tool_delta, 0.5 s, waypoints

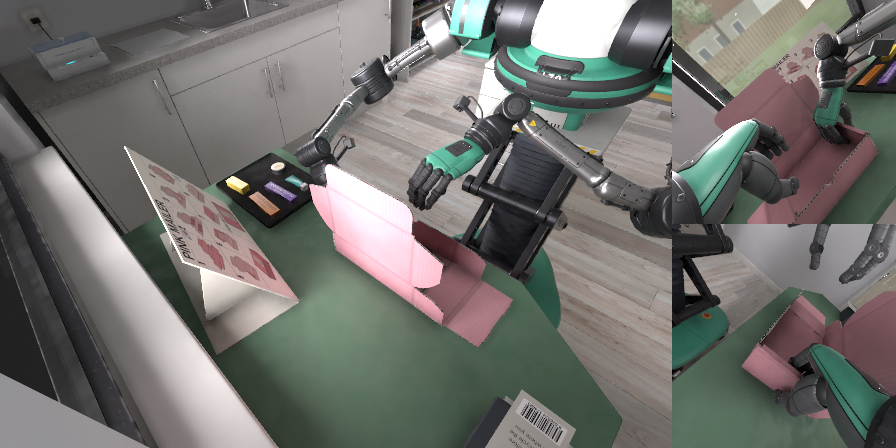R 0 624 600, 1 100 1, 75 0 -66, 5, tips 15 36 124, 21 56 125, 4 57 125, -12 59 121, -28 54 109. L 142 486 543, -30 94 -14, 85 34 41, 41, tips 15 -19 124, 21 -75 126, 4 -75 126, -13 -76 122, -28 -77 110. Base. Camera 643, -6 71 70, 100 9 0

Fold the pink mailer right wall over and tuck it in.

R500500499500500500507t500497500i500503501m500504500r500503500l500504500 L396509516494518524519t500510500i500490500m500491500r500491500l500490500 B500500500
